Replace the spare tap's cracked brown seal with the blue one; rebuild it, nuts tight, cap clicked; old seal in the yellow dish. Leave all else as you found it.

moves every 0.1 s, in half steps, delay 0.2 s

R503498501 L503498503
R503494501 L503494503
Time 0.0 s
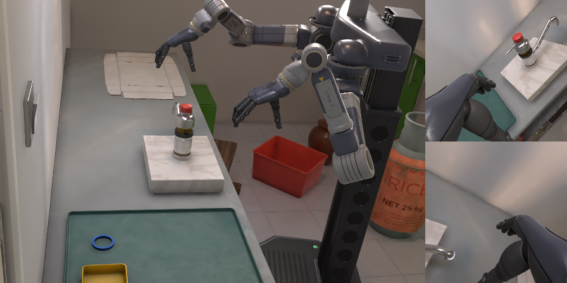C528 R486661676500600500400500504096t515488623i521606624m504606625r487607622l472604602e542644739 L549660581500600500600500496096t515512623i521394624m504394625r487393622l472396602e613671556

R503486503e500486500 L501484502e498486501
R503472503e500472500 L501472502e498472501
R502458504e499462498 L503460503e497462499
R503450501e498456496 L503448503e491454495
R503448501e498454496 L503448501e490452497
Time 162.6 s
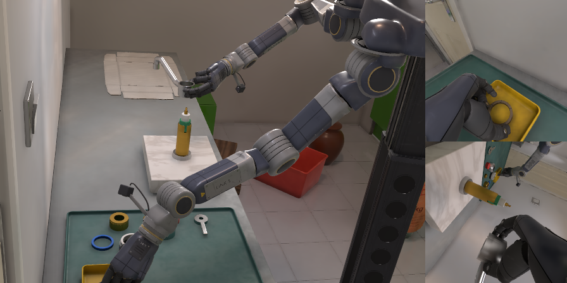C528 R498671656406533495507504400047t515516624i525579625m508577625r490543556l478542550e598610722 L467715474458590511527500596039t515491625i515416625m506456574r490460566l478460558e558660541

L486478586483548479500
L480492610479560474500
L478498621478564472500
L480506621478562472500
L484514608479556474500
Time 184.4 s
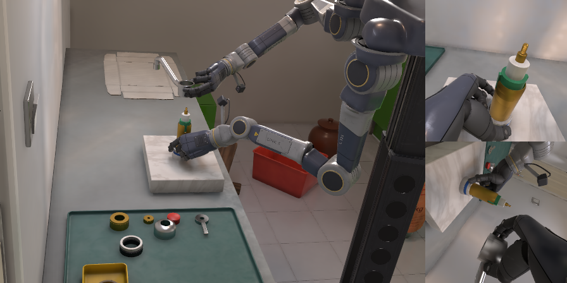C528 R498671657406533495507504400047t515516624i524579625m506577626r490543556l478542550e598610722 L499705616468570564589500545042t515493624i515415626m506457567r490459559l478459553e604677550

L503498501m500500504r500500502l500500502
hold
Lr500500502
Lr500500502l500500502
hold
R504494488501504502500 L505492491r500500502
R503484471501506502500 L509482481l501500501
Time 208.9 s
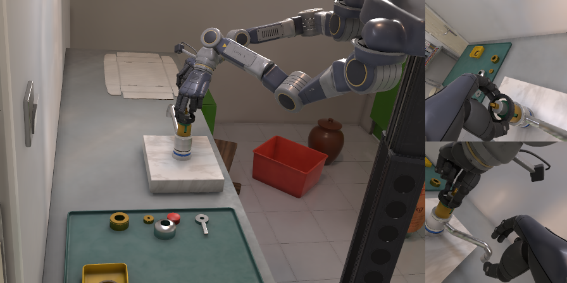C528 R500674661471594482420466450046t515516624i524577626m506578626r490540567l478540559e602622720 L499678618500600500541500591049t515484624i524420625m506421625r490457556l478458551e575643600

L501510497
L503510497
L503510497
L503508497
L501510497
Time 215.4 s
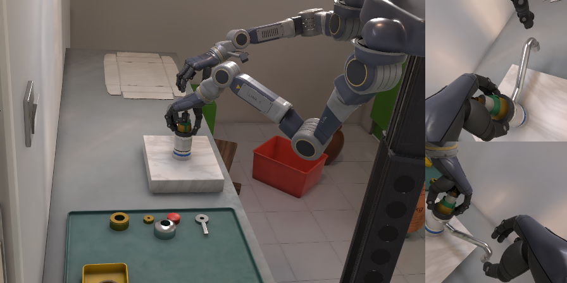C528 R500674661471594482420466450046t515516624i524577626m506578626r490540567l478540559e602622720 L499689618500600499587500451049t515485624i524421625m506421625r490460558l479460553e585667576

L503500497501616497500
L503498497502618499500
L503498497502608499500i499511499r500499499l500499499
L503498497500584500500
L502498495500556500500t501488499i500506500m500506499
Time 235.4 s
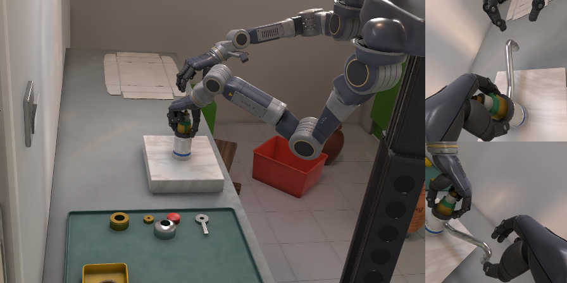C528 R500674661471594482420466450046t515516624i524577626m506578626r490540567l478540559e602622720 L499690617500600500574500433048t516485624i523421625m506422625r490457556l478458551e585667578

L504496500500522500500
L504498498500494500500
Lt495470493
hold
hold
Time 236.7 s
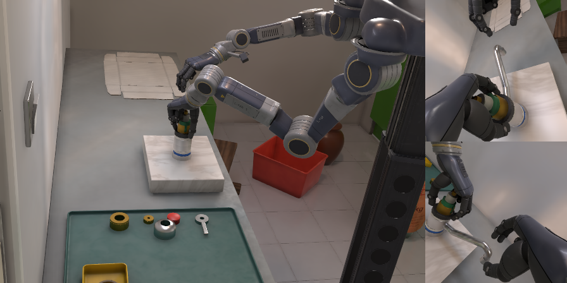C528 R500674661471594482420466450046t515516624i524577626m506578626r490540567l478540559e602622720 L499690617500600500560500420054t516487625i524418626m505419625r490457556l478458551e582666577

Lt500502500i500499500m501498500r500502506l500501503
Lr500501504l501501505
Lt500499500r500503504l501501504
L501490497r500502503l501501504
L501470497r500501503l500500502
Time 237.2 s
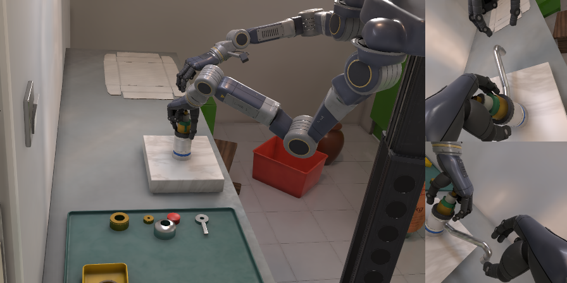C528 R500674661471594482420466450046t515516624i524577626m506578626r490540567l478540559e602622720 L499690617500600500560500420062t515492625i524415626m506415626r490459561l478460556e582666577

L501446497
L503420497r500499501l500500501
L503404497r500499501
L499410492r500499501
L492430475500494500500e472470520
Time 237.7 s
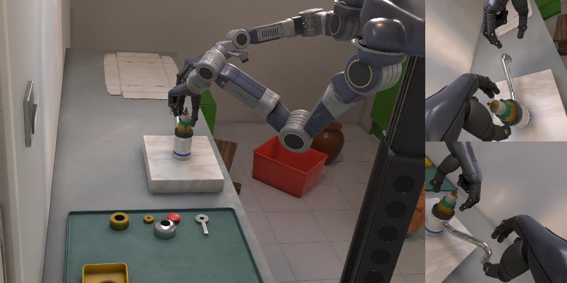C528 R500674661471594482420466450046t515516624i524577626m506578626r490540567l478540559e602622720 L499676617499600500560500420062t515492625i524415626m506415626r490461565l478461559e578663580

L483458449500482500500
L473484423500472500500
L462508397500462500500t500494500i500503500m500503500l500500499
L457530386502458499500t500499500i500501500m500502500l501500500
L458556387500456500500t500496500i500502500m500503500
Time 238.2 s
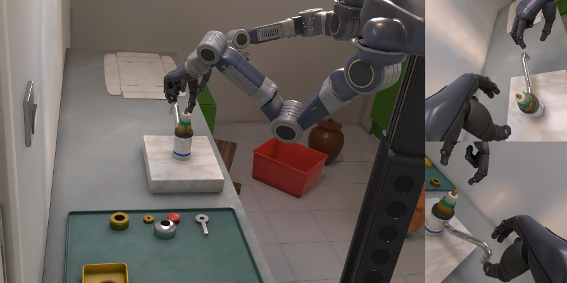C528 R500674661471594482420466450046t515516624i524577626m506578626r490540567l478540559e602622720 L494664605499600500571500430061t515492625i524415626m506415626r490460566l478461560e572658582

L462572397500456500500t500485498i499508499m500508498r500500498l500500498e513524473
L463580400500456500500t500498500i500502500m500502500r500500501l499500500e514522477
L462582401498456501500t500503500m500499500r500500501l500500501e512518476
L462584401498458501500e505512476
L463584400500458500500
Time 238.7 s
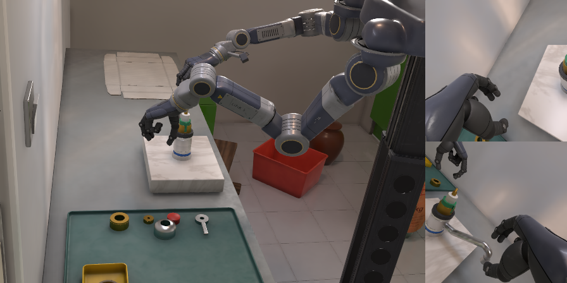C528 R500674661471594482420466450046t515516624i524577626m506578626r490540567l478540559e602622720 L482681576500600500594500465047t515482624i523420625m506421625r490460565l478461559e573663574

L463582400500456500500
L463576400499456503500t500501500
L462564403499460503500
L467550414498466501500
L475532434498474501500
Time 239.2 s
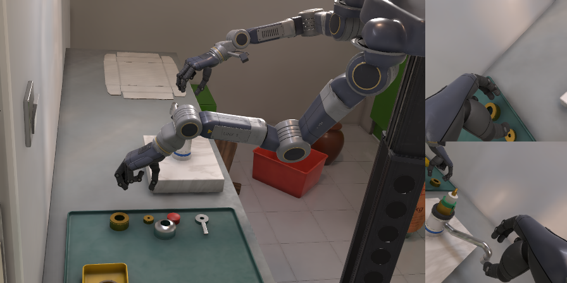C528 R500674660471594482420466450046t515516624i524577626m506578626r490540567l478540559e602622720 L472703549500600500600500505053t515487624i524419626m506419625r490460566l479461560e572665568

L483514459499484503500
L492504482
hold
L503498501500500500500
hold
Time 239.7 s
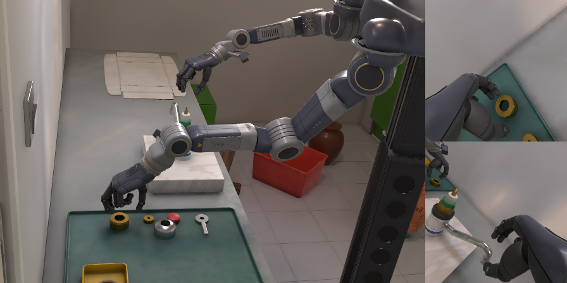C528 R500674660471594482420466450046t515516624i524577626m506578626r490540567l478540559e602622720 L467709536500600500598500521054t515487624i524419626m506419625r490460566l479461560e566663564

hold
hold
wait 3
L492508497
L482518494
L484530493
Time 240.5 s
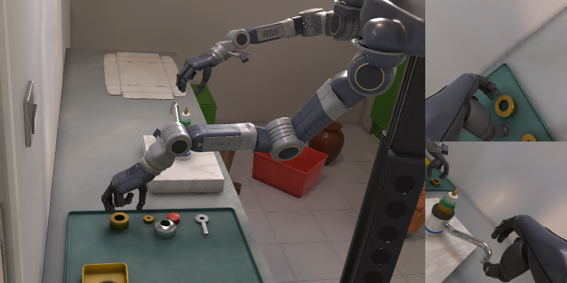C528 R500674660471594482420466450046t515516624i524577626m506578626r490540567l478540559e602622720 L467710536500600500598500521054t515487624i524419626m506419625r490460566l479461560e566663564

L491540495t500496500i500504500m500504500
L497536499t500493500i500508500m500508500
L502524499i500503500m500502500r500500499l500500499
L504512498t500501500i500503500m500500501r499500500l501500500
Lt500496499i500503499m500503499
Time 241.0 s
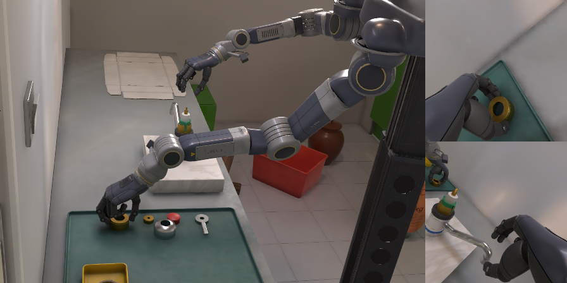C528 R500674660471594482420466450046t515516624i524577626m506578626r490540567l478540559e602622720 L463718536500600500598500521045t515484624i524424626m506424625r490460566l479461560e563662562

Lt500488498i499508499m500507498r500499498l500500498
Lt501480496i499510498m500510497r500500497l500500497
Lt501480496
Lt502479496i499510498m499510498r500500497l501499497
L502494499t502480496r500500497
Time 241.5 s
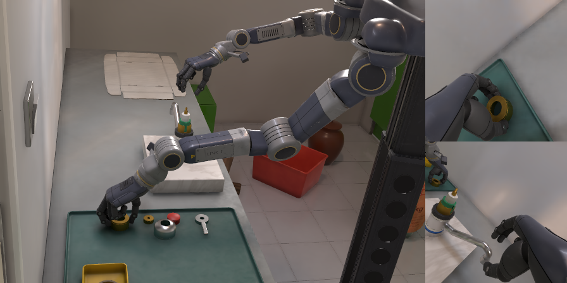C528 R500674660471594482420466450046t515516624i524577626m506578626r490540567l478540559e602622720 L463719536500600500598500521042t515482624i524426625m507425625r490460564l479461557e563662562

L502478499l501499498
L503456501r500499497l500500498e495492515
L507430512500496500500
L514414529500490500500r500499497l500500498
L528414558500480500500
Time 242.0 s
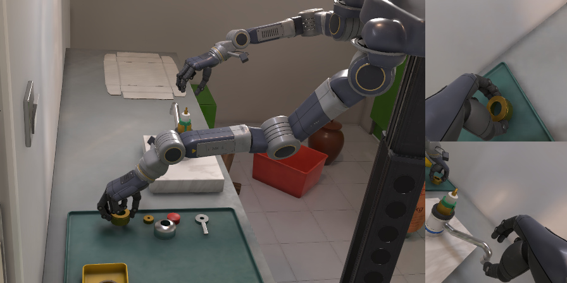C528 R500674660471594482420466450046t515516624i524577626m506578626r490540567l478540559e602622720 L464713536500600500598500522042t515482624i524426625m506425625r490459559l479460554e563661563

L539422584500470500500
L545426598500466500500r500499499l500499499
L546424600500466500500
L546424600499464498500
L546426600499464498500r500499499l500499499e512468560
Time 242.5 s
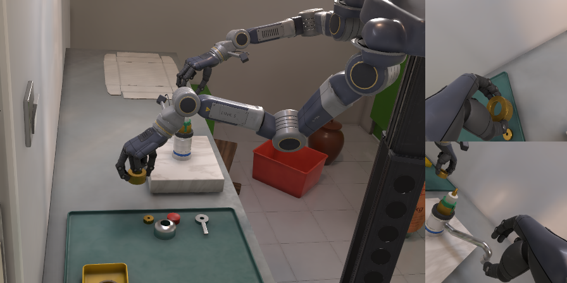C528 R500674661471594482420466450046t515516624i524577626m506578626r490540567l478540559e602622720 L472691556499600500590501544042t515482624i524426625m506425625r490458557l478459552e571661575

L546426602500464500500e508460562
L546426602502464499500e505454559
L546426602501466497500
L548430601499466498500
L546446602500466500500
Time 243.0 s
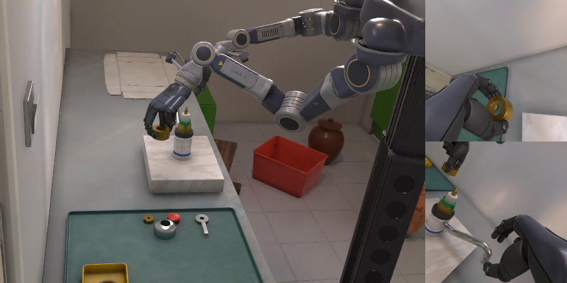C528 R500674661471594482420466450046t515516624i524577626m506578626r490540567l478540559e602622720 L484672584500600500571500571042t515482624i524426625m506425625r490457556l478458551e575653590

L546466602500466500500
L544488597499470498500
L539506584499474498500
L528528558500482500500
L517546530
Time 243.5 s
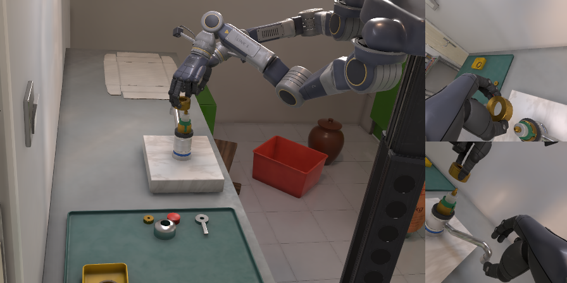C528 R500674661471594482420466450046t515516624i524577626m506578626r490540567l478540559e602622720 L496662612500600499546501589042t515482624i524426625m506425625r490457556l478458551e575640602

L508550510502498499500
L504544498e506508498
L502524495
hold
L502498499
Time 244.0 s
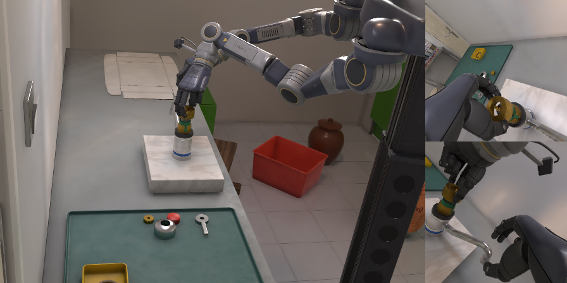C528 R500674660471594482420466450046t515516624i524577626m506578626r490540567l478540559e602622720 L499674618500600499541500591042t515482624i524426625m506425625r490457556l478458551e577639604

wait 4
L503498497
hold
L503498497
hold
hold
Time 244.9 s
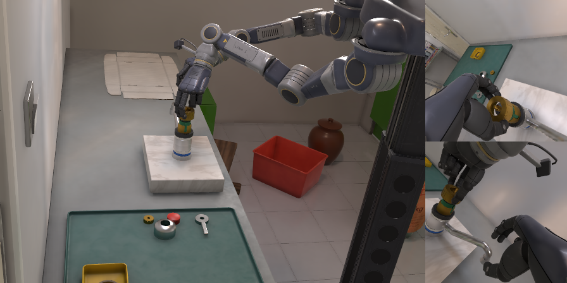C528 R500674661471594482420466450046t515516624i524577626m506578626r490540567l478540559e602622720 L499674618500600500541500591042t515482624i524426625m506425625r490457556l478458551e577639604

L503500497
L501504497
L501508497
L500510496
L501510497
L501510497
L503510497
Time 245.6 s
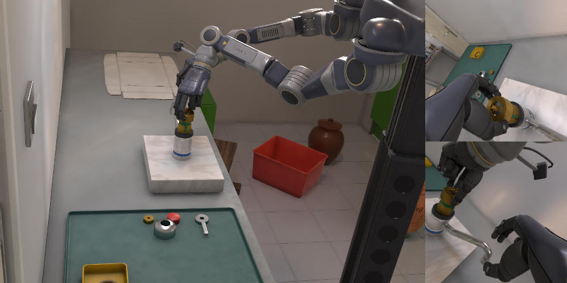C528 R500674661471594482420466450046t515516624i524577626m506578626r490540567l478540559e602622720 L498676618500600500541500591042t515482624i524426625m506425625r490457556l478458551e577639603

L503510497
L501510497
L501508497
L503508497
L503506497
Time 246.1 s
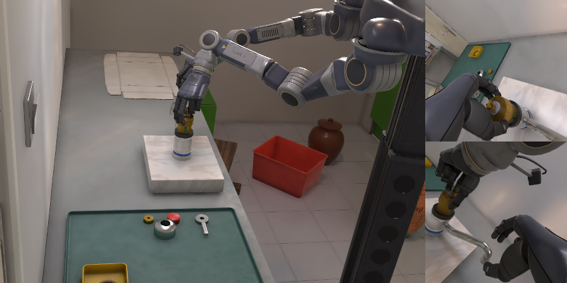C528 R500674661471594482420466450046t515516624i524577626m506578626r490540567l478540559e602622720 L498679618500600500541500591042t515482624i524426625m506425625r490457556l478458551e577640603

Lt500480496i499510498m501509498
hold
L503498497
hold
L503498497500514500500
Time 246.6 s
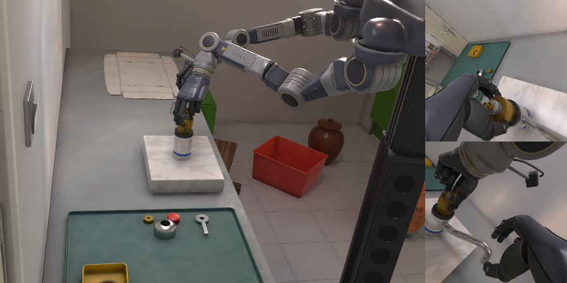C528 R500674661471594482420466450046t515516624i524577626m506578626r490540567l478540559e602622720 L498681618500600500541500591042t515482624i524426625m507425625r490457556l478458551e577641602

L501498497500538500500
L504500498502570499500
L504500498503598501500
L504500498501612502500
L504500498500616500500e535558449
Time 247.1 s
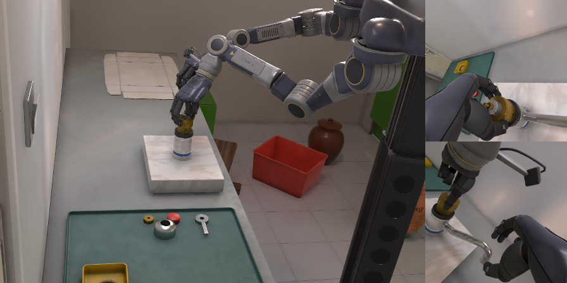C528 R500674661471594482420466450046t515516624i524577626m506578626r490540567l478540559e602622720 L498681618501600500572499570042t514482624i524426625m507425625r490457556l478458551e583648600

L504500498500616500500
L503500497500614500500
L505500496502614499500t502480496
L505500496502612499500
L503500497502614499500e441488488
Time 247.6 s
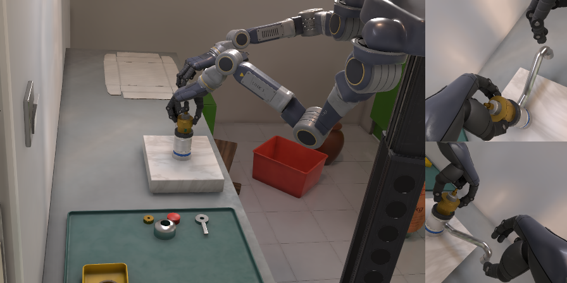C528 R500674661471594482420466450046t515516624i524577626m506578626r490540567l478540559e602622720 L499681618500600499592499461042t515482624i524426625m507425625r490457556l478458551e588663585

L503500497502616499500
L503500497502618499500
L503500497501618497500e404446494
L502498495501606497500
L502498495502584499500
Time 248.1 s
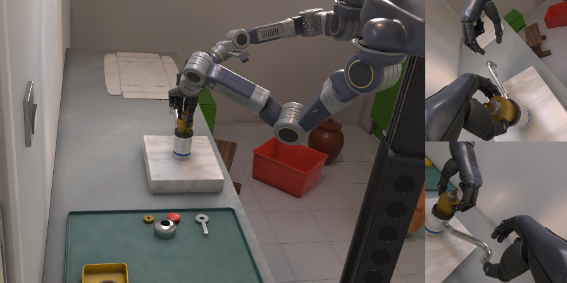C528 R500674661471594482420466450046t515516624i524577626m506578626r490540567l478540559e602622720 L499681618499600499520499402042t515482624i524426625m507425625r490457556l478458551e573659582

L502498495502556499500t501489498i499506499m500506498
Lt500499500i500501500m500501500
L503498497500494500500t500501500i500499500m500499500
L503498497500466500500t500503500i500498500m500498500
L504500498500436500500t500503500i500497500m500497500
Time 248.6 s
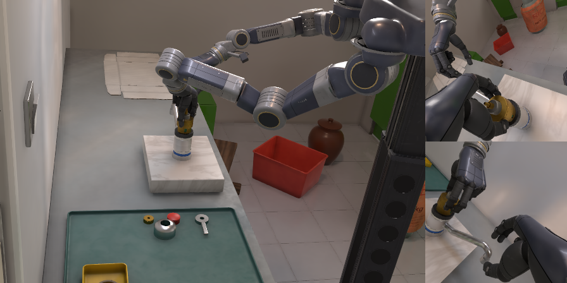C528 R500674661471594482420466450046t515516624i524577626m506578626r490540567l478540559e602622720 L499681618500600500466500406044t515483624i524424625m507423626r490457556l478458551e558648580

L504500498500408500500t500503500i500497500m500497500e574548513
L502500499500390500500
L502498499498384501500r500502503l500501501
L502498499498384501500i500499500r500502506l501502505e580532510
L502498499500386500500r500501504l500502504
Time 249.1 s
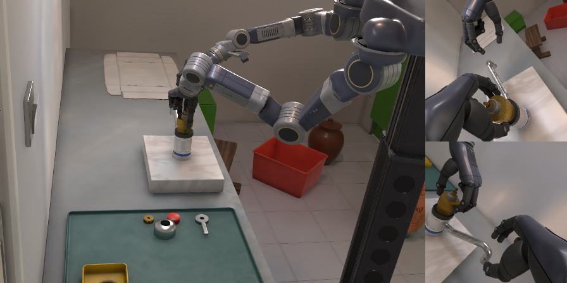C528 R500674661471594482420466450046t515516624i524577626m506578626r490540567l478540559e602622720 L499681618501600500541500409051t515487624i524421625m507420626r490457556l478458551e573659582

L502500499500388500500m499500500r500500502l501501505
L500500500498390501500r500500502l501501504
L500498500498388501500l501501504
L501498502498386501500r500500502l500500502
L503498501498384501500r500500502l500500501
